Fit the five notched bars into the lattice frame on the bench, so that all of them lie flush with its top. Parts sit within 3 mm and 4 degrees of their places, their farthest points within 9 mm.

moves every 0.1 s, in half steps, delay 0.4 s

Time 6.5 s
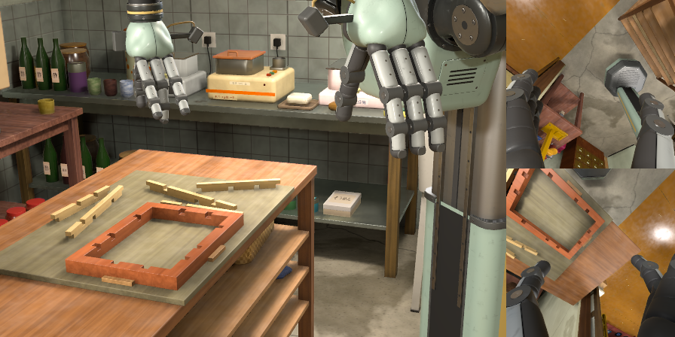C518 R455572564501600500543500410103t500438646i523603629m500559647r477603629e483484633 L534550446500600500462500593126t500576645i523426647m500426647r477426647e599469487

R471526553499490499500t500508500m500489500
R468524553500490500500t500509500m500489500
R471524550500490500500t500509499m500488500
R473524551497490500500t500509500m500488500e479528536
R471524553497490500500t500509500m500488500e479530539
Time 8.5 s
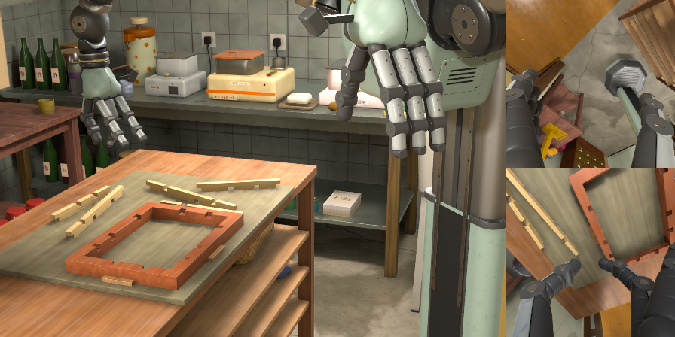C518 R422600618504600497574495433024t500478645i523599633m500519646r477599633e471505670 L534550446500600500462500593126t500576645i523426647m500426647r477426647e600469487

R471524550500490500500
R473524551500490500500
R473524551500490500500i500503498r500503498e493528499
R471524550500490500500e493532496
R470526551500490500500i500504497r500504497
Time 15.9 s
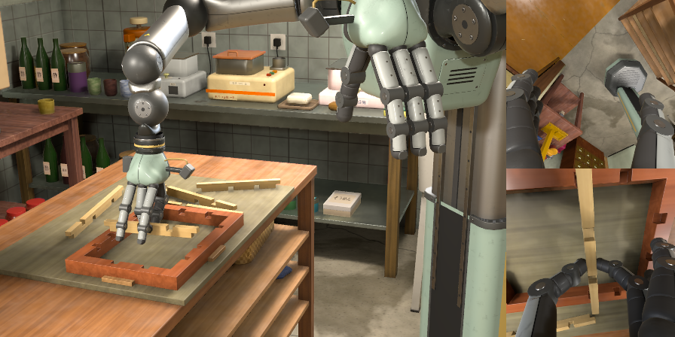C518 R449637589497600493463492407006t500488644i523581644m500512645r477581644e465544663 L534550446500600500462500593126t500576645i523426647m500426647r477426647e599469487

hold
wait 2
R499498504
hold
hold
R500500503
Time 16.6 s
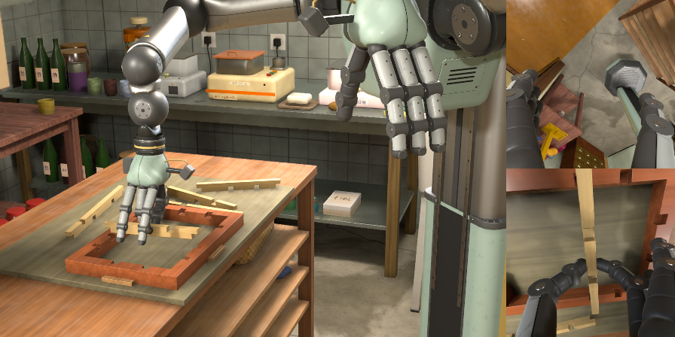C518 R449637589497600492463492407006t500488644i523581644m500512645r477581644e465544663 L534550446500600500462500593126t500576645i523426647m500426647r477426647e600469487

hold
R503500503501500501500
R504504504503500503500
R504508504503500506500
R506510503503500506500
R506510503501500504500
R506510503
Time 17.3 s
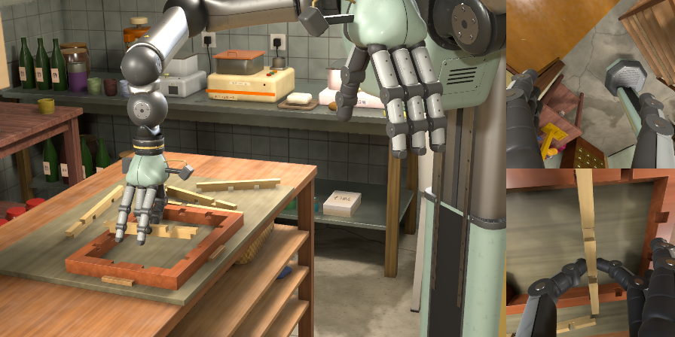C518 R448637590497600493463492407006t500488644i523581644m500512645r477581644e465544663 L534550446500600500462500593126t500576645i523426647m500426647r477426647e600469487

R503510503501500501500
R501510501
R501512501
R501512504
R501512504
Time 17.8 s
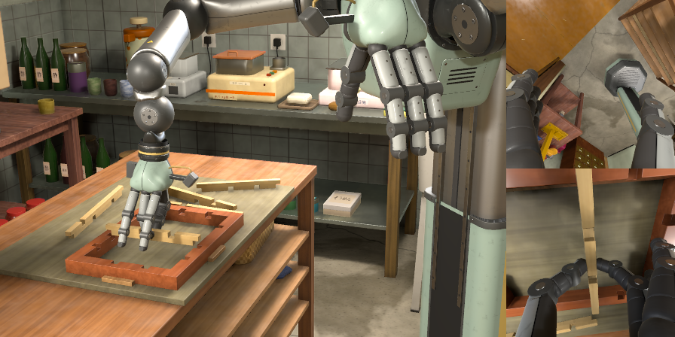C518 R449640590494600495464493407006t500488644i523581644m500512645r477581644e465545662 L534550446500600500462500593126t500576645i523426647m500426647r477426647e599469487

R503512503
R504512501
R500508503
R499504504
R500502503
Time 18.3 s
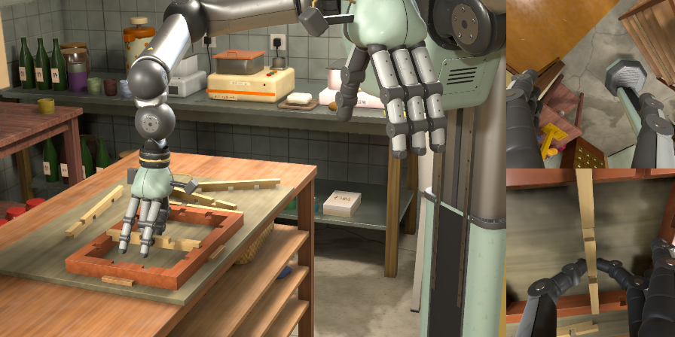C518 R449644590493600495464493407006t500488644i523581644m500512645r477581644e466547661 L534550446500600500462500593126t500576645i523426647m500426647r477426647e599469487

hold
hold
Rt500512495m500481492
Rt500499500m500499500
Rm500501500
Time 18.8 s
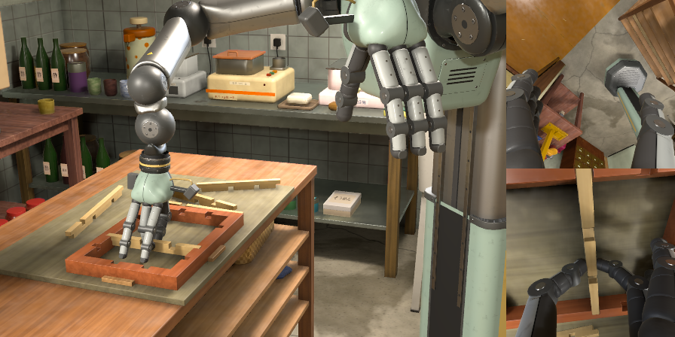C518 R449646590493600495464493407008t500487644i523581644m500513646r477581644e466548661 L534550446500600500462500593126t500576645i523426647m500426647r477426647e600469487

hold
Rt500500499
R501496501t500499500m500500499
R501490501t500495500i500501499m500504500r500501499
R500482503t500492500i500511493m500506500r500511493e497484497
R501466504500496500500i500516490r500516490
R503454506500492500500t500496501m500502501
R503452517499482499500i500510492r500510492
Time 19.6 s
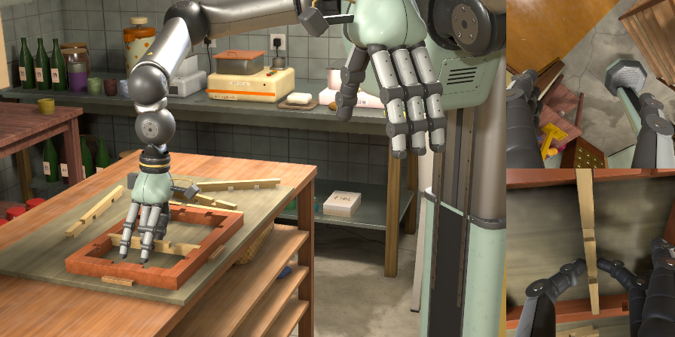C518 R449645590493600495464493407013t500485644i523581644m500515646r477581644e466548661 L534550446500600500462500593126t500576645i523426647m500426647r477426647e599469487

R505460530499470499500i500506495r500506495
R505472541499462499500
R505484547500460500500
R506492548500462500500i500503497r500503497
R506496542499462499500
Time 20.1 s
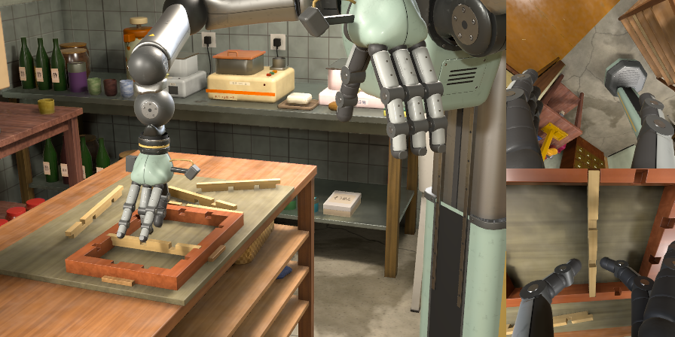C518 R450635593494600494477493403024t500478645i523598633m500520647r477598633e465541666 L534550446500600500462500593126t500576645i523426647m500426647r477426647e599469487

R506498539499462499500i500502498r500502498
R506498539499462499500i500504497r500504497
R505498538500462500500e510488532
R505498538500460500500i500502498r500502498e507488524
R505500535499462499500e509490525
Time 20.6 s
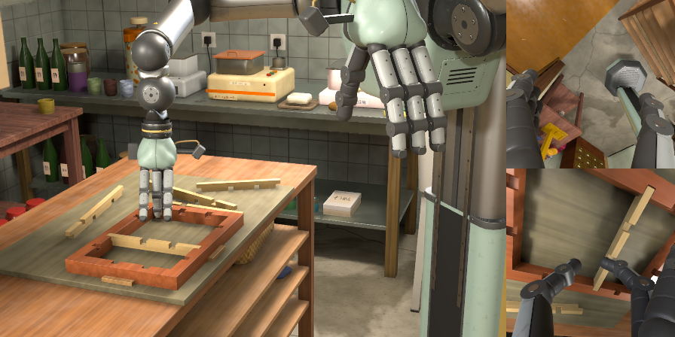C518 R451633605498600492513492401024t500478645i523600632m500520647r477600632e468539679 L534550446500600500462500593126t500576645i523426647m500426647r477426647e599469487

R505500535499462499500e506496523
R505500535500462500500
R505498535500462500500
R506498534501460499500
R505498532501462499500
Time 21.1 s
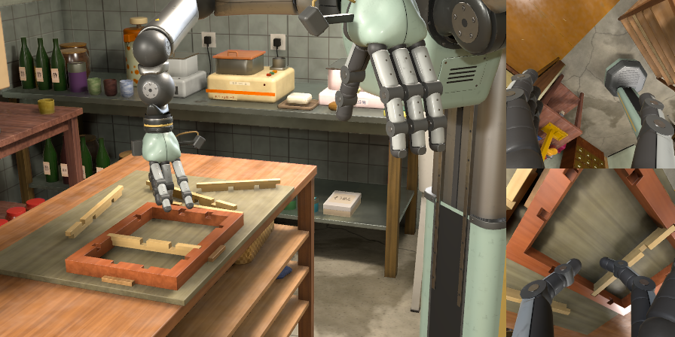C518 R452633614502600491548491412024t500478645i523603629m500520647r477603629e471536687 L534550446500600500462500593126t500576645i523426647m500426647r477426647e599470487

R505498532500462500500
R505500532499462499500
R505500532499462499500
R505498532500462500500
R506498531500462500500e506486508
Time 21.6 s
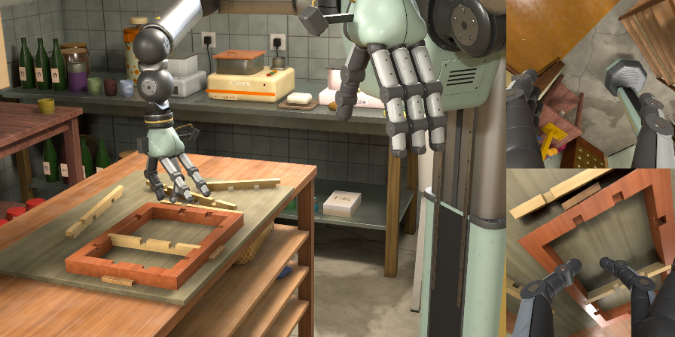C518 R453632623506600492576491435024t500478645i523603629m500520647r477603629e473535693 L534550446500600500462500593126t500576645i523426647m500426647r477426647e599470487

R506498531501460499500e502490507
R505498532501460499500e503494508
R505500532500462500500e507496510
R505500532500462500500
R506498534500462500500
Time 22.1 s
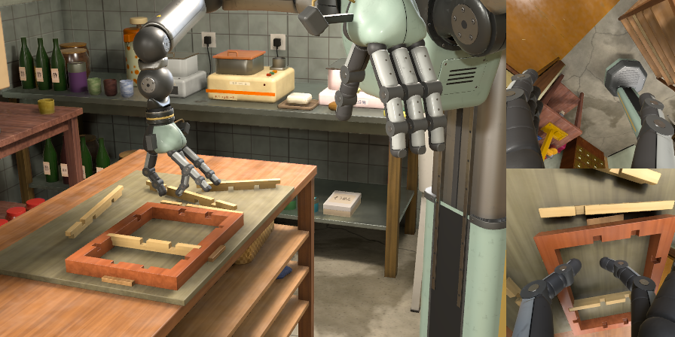C518 R454632630509599494592490463024t500478645i523603629m500520647r477603629e475534697 L534550446500600500462500593126t500576645i523426647m500426647r477426647e599469487

R506498534501462499500
R506498534501460499500
R505498532501462501500
R506500534501462501500
R508500535501462499500
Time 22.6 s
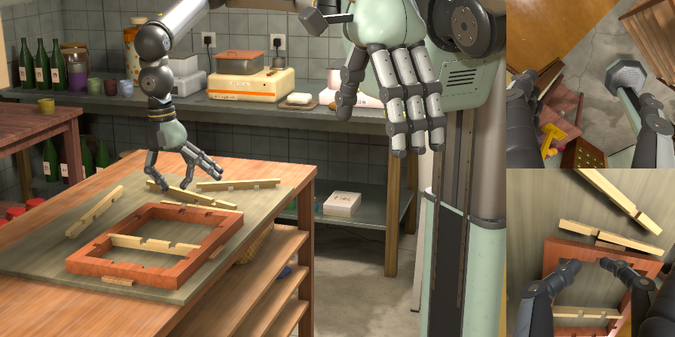C518 R455633640511599499599489503024t500478645i523603629m500520647r477603629e478532701 L534550446500600500462500593126t500576645i523426647m500426647r477426647e599470488

R508498538501462499500
R506498539500462500500
R506500542500462500500
R506502545501462501500e514496517
R508506547501462501500e516496518
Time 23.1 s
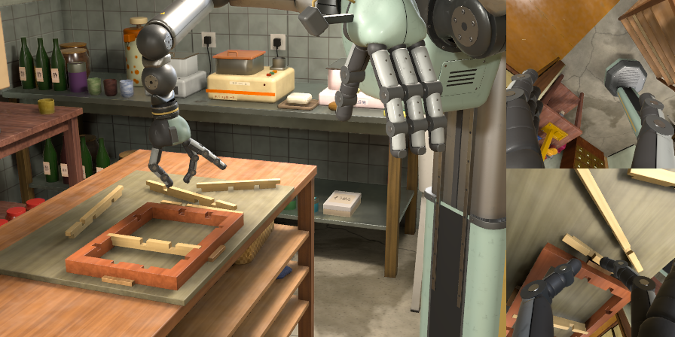C518 R457633649512599503593488535024t500478645i523603629m500520647r477603629e480532704 L534550446500600500462500593126t500576645i523426647m500426647r477426647e599470488

R508512544500466500500e516500518
R509518539501470499500
R506520528501478501500
R503520514501488501500
R502512507500494500500
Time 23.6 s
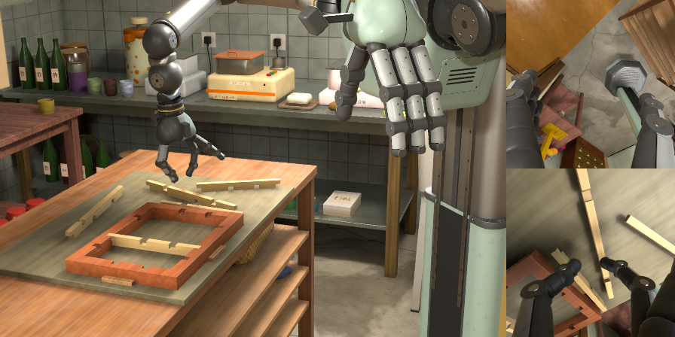C518 R458634661509599507573488567024t500478645i523603629m500520647r477603629e486531712 L534550446500600500462500593126t500576645i523426647m500426647r477426647e599469487

hold
hold
hold
hold
hold
